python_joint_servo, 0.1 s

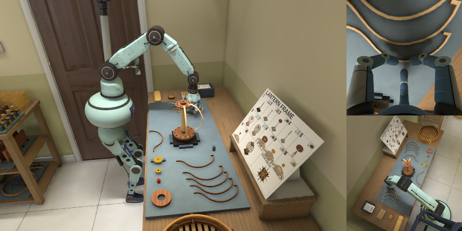R joints 9 46 96 2 33 9, 516 -85 41, 0 0 -100, 94 -34 0, 26, tips 0 -21 132, 18 11 133, -18 10 132. Torso joints 307. Base. Camera 311 -1452 851, 4 85 -52, 100 -7 -5
arm.servo_j([0.158, 0.797, 1.671, 0.030, 0.579, 0.164])
arm.gripper.move(0.026)
arm.move_thumb(0.000, -0.021, 0.132)
arm.move_index(0.018, 0.011, 0.133)
arm.move_middle(-0.018, 0.010, 0.132)
torso.move(0.307)
base.move(0.000, 0.000, 0.000)

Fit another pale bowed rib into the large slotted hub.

arm.servo_j([0.158, 0.831, 1.663, 0.031, 0.551, 0.162])
